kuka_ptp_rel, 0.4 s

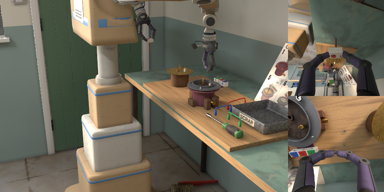R joints 91 19 -112 78 -69 4 69, 437 -207 136, 0 0 -100, 16 99 0, 4, tips 0 -12 130, 0 9 131. L joints 84 71 -91 124 -59 6 -22, 331 270 218, 13 -46 -88, 97 26 0, 31, tips 0 24 146, 0 -23 146. Torso joints 626. Base. Camera -440 -1599 591, 34 88 -34, 93 -37 -1

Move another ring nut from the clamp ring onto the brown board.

R: PTP_REL {A1 -7.39, A2 -10.03, A3 -4.01, A4 -15.85, A5 5.44, A6 1.53, A7 -10.15}
R: GRIP(0.0)
L: PTP_REL {A1 0.04, A2 -0.12, A3 0.02, A4 0.12, A5 -0.05, A6 -0.11, A7 0.22}
L: GRIP(15.7)
